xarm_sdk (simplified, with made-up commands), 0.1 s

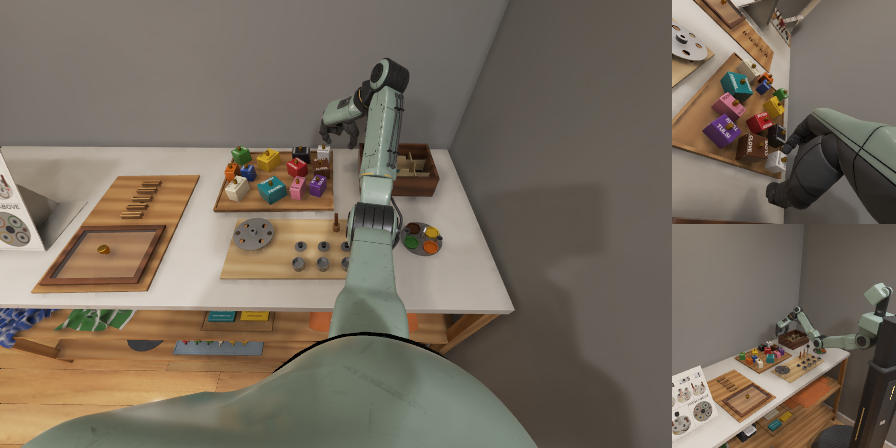R 770 264 146, 27 5 -96, -3 100 4, 34, tips 19 19 149, 20 92 150, 8 52 90, -13 48 80. Base. Head 20 52. Camera 101 26 624, 58 22 -78, 35 -94 0
arm.set_servo_cartesian([770.0, 264.3, 146.1, 177.4, 16.0, -179.2])
arm.set_gripper_position(249)
arm.move_thumb(19.4, 19.3, 148.6)
arm.move_index(19.6, 92.1, 150.0)
arm.move_middle(7.6, 52.2, 89.9)
arm.move_ring(-13.0, 48.4, 79.5)
base.move(0.0, 0.0, 0.0)
head.move(20.4, 51.5)

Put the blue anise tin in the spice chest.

arm.set_servo_cartesian([753.4, 310.4, 144.6, 177.8, 11.3, -186.6])
arm.set_gripper_position(156)
arm.move_thumb(19.4, 28.3, 148.6)
arm.move_index(20.5, 81.1, 150.0)
arm.move_ring(-13.0, 48.0, 79.0)
head.move(20.3, 51.5)
